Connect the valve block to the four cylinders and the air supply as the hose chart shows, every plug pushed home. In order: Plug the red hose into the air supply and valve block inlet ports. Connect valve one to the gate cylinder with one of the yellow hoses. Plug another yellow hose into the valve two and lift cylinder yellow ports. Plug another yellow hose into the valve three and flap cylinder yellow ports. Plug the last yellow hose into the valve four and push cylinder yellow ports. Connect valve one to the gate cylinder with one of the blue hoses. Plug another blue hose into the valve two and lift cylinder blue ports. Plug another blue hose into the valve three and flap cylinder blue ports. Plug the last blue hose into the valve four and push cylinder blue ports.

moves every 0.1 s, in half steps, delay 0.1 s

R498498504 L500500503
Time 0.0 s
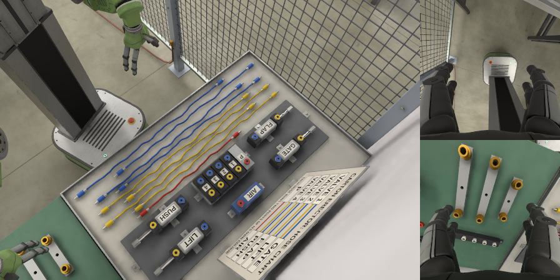C566 R373755262500600500549500587126t518426647i518574647m482574647r482426647e356702337 L441755451500600500451500413126t518574647i518426647m482426647r482574647e387718499

hold
hold
R500496503
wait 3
R499498506500454500500t500505500i500495500m500495500r500505500 L527498500499498491500t500495500i500505500m500505500r500495500
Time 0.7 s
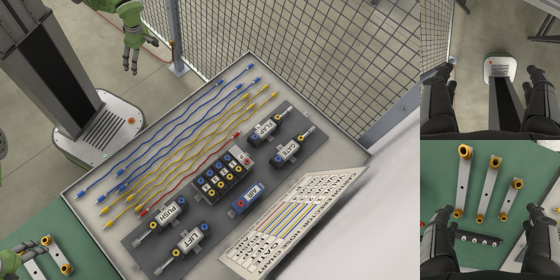C566 R373755262500600500549500587126t518426647i518574647m482574647r482426647e356701336 L441755451500600500451500413126t518574647i518426647m482426647r482574647e387718499

R499498506500408500500t500510500i500490500m500490500r500510500 L558496498499498481500t500489500i500511500m500511500r500489500
R500498503500392500500t500511500i500489500m500489500r500511500 L574494496499496474500t500488500i500512500m500512500r500488500
R500496503499392498500t500510500i500489500m500489500r500511500 L578496498497496472500t500490500i500511500m500511500r500489500
R500496503499390498500t500507500i500489500m500489500r500511500 L577496501497496472500t500494500i500511500m500511500r500489500e524538482
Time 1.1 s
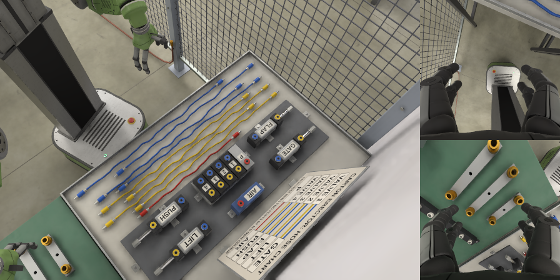C566 R373755262500600500478500598107t518439647i518561647m482561647r482439647e356702337 L456755449516599499453507412106t518561647i518439647m482439647r482561647e391723495

R498498504500390500500t500505500i500489500m500489500r500511500 L574494501498496470500t500495500i500511500m500511500r500489500
R498496504500390500500t500505500i500489500m500489500r500511500 L574494501497496468500t500495500i500511500m500511500r500489500
R505494504497398500500t500506500i500489500m500489500r500511500 L574494501496496471500t500494500i500511500m500511500r500489500
R535496507486432495500t500507500i500489500m500489500r500511500 L573496502496496471500t500492500i500511500m500511500r500489500
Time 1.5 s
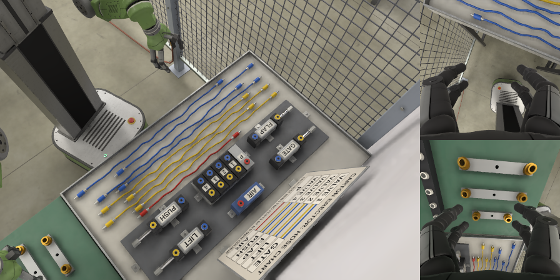C566 R373755262500600500415500552086t518446647i518548647m482548647r482452647e356702337 L473754449536593498458515410085t518554647i518452647m482452647r482548647e396730492

R566494509475468486500t500508500i500489500m500489500r500511500 L571496503495496469500t500492500i500511500m500511500r500489500
R579494514470486482500t500509500i500489500m500489500r500511500 L568496503495496469500t500491500i500512500m500512500r500488500
R579492517470490482500t500509500i500488500m500488500r500512500 L566496502495496469500t500491500i500512500m500512500r500488500
R576494519470490482500t500509500i500488500m500488500r500512500 L562496504495496469500t500491500i500512500m500512500r500488500
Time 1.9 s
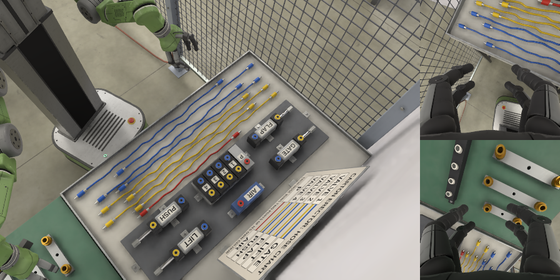C566 R389754263512597481408518534062t518457647i518535647m482535647r482465647e359716346 L489753449555584497465520409061t518543647i518466647m482466647r482534647e398735491

R574494521467490482500t500510500i500487500m500487500r500513500 L560496504495496469500t500490500i500513500m500513500r500487500
R572494522467490482500t500512499i500487499m500487499r500513499 L557496503495496469500t500488500i500512500m500512500r500488500
R571494523467488485500t500512499i500494499m500494499r500506499 L554496503495496469500t500488500i500506500m500506500r500494500
R569494527467488485500t500512500i500495500m500495500r500505500 L552500504493496470500t500487500i500505500m500505500r500495500
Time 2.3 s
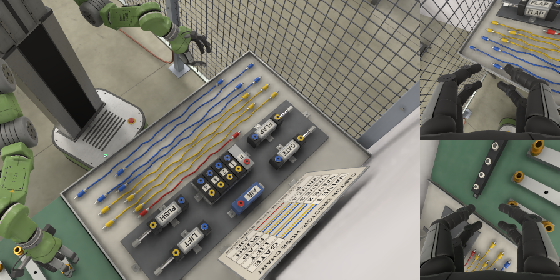C566 R406753266526588460409536520034t518470646i518521647m482521647r482479647e362728357 L502752449571570497472524407034t518529647i518479647m482479647r482521647e399739491

R567496531467490485500t500512500 L551500505493496470500t500496499i500507498m500507498r500493498
R563496533466490487500t500508497i500485495m500485495r500515495 L546500506493498470500t500485494i500525490m500525490r500475490
R560496536465490489500t500501500i500499500m500499500r500501500 L543500506493498470500t500495500i500501500m500501500r500499500
R557496538465490489500t500503500i500496499m500496499r500504499 L539500506493498470500t500491498i500509497m500509497r500491497
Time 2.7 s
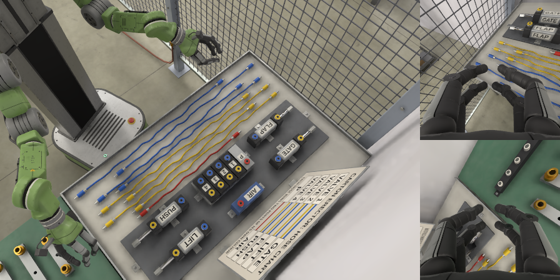C566 R420752272537573442412547502015t518481645i518512644m482512644r482488644e362738370 L513751449584554496480525405005t518515644i518495642m482493643r482507643e398742491

R554498540465490489500t500514496i500484493m500484493r500516493 L535502507493496470500t500503503i500487505m500489504r500511504
R550500543463490490500t500500501i500504501m500504501r500496501 L532504507492496471500
R547500545464490491500t500497502 L529502506491498470500
R544502547464492491500t500493503 L523502508491498470500
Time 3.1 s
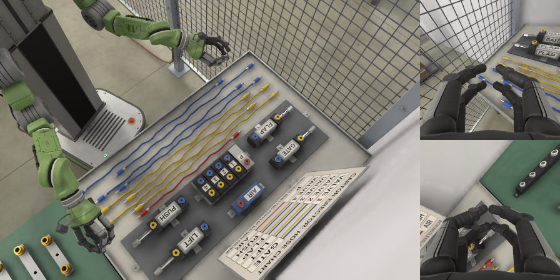C566 R432751281546553429416551483012t518484646i518512645m482513645r482487645e360745384 L521751450594535496487523403019t518518647i518483647m482484646r482516646e397745492

R539502548463492492500 L519502509492498471500i500499500
R535504551462492495500 L516502508490498473500
R530504552462494495500 L510502507490500473500
R526504550460496496500 L504502499490504473500
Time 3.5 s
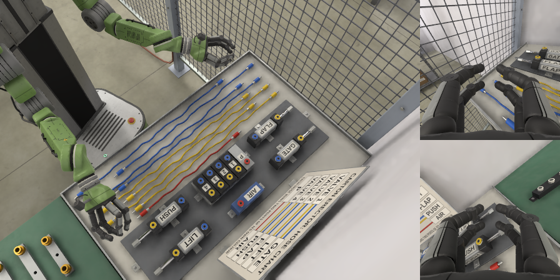C566 R440751291552530420419547465020t518482647i518518646m482518646r482482646e355750395 L525751452599515495493518402020t518518647i518482647m482483647r482517647e396748493

R521504549460496499500 L501502487489508474500
R519504550461494501500 L497500475489514478500
R520504552464492501500 L493500466490520483500
R527504557466486500500e486492522 L488500459492526489500
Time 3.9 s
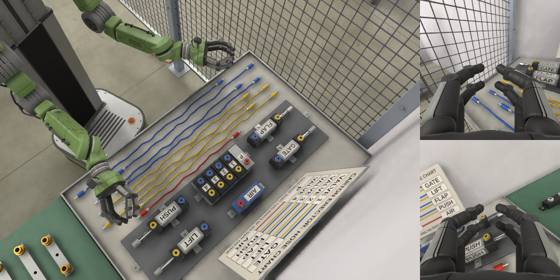C566 R445751302555507417421536450020t518482647i518518646m482518646r482482646e350752403 L524751446599498485485512402020t518518647i518482647m482482647r482518647e395751494

R535504566468480501500e487492519 L484500454491528494500
R544504574474474504500e489498515 L481498452492528499500
R547504579479470505500 L476500453494528502500
R548498581483466507500 L473496453496528501500
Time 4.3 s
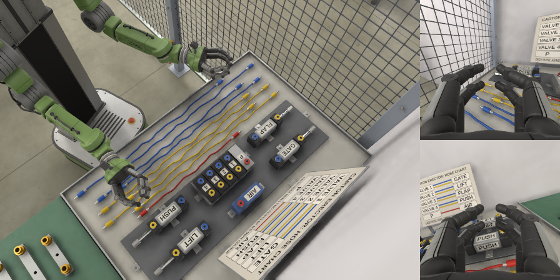C566 R455751318569493428431522431020t518482647i518518646m482518646r482482646e348751406 L521751435594495466466508406020t518518647i518482647m482482647r482518647e394750494

R543498577487466509500 L474498454496528501500
R530496555492476506500 L479498468496522501500
R515494531495486504500 L486498483498512501500
R508494519496490501500 L490498490498508501500
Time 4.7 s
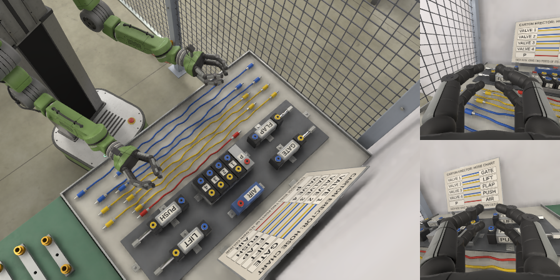C566 R462751330581493442443514419020t518482647i518518646m482518646r482482646e346751408 L516751428588495452453505412020t518518647i518482647m482482647r482518647e394750495

R506496518498490501500 L490498490498508501500
R507498520498492501500 L491500491500506500500
R507498520497492500500 L491496491500506500500
R507496520496490501500 L491498491498508501500
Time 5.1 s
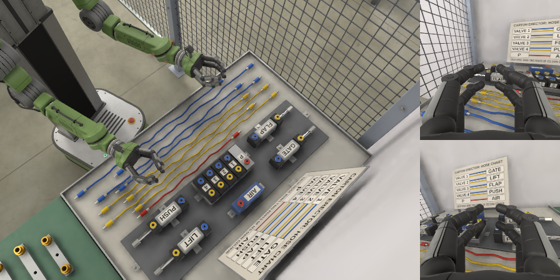C566 R464751335585493447448512415020t518482647i518518646m482518646r482482646e345752408 L515751425585495448448504415020t518518647i518482647m482482647r482518647e393749495

R507498520496490501500 L490498490498508501500
R512498533493486500500 L484498482498512501500
R519498558491476501500 L473498470498520501500
R522498575488466501500 L461500464497526502500e498492501
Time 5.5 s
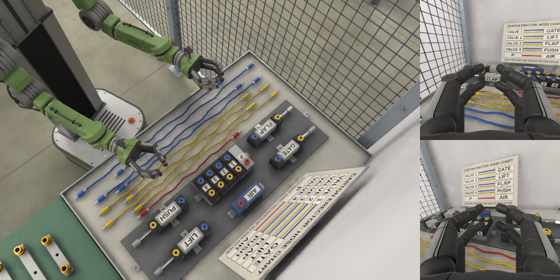C566 R467751343590493458458507409020t518482647i518518646m482518646r482482646e345752409 L511751421580495440440503420020t518518647i518482647m482482647r482518647e393749495

R520496579487464502500e498502501 L455498461495528504500e497490502
R512496561490472503500e498504501 L463496470497522502500
R504498529 L482498486
R500500507498494501500 L496500498499504498500
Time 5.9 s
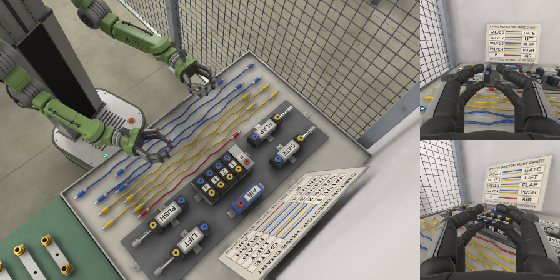C566 R471751355597492476476500403020t518482647i518518646m482518646r482482646e343752409 L504751414571495429429500429020t518518647i518482647m482482647r482518647e392747496

hold
R499498498500500500500
hold
R497498502
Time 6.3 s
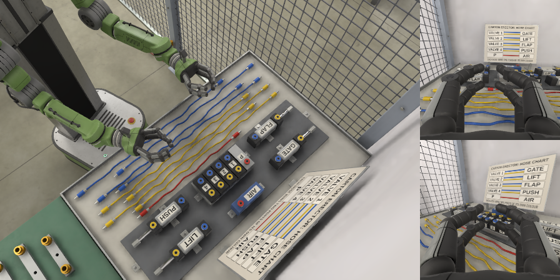C566 R471751355597492477477500403020t518482647i518518646m482518646r482482646e344752409 L504751414570494429429500430020t518518647i518482647m482482647r482518647e393748495

hold
L498498501
hold
hold
L498498501
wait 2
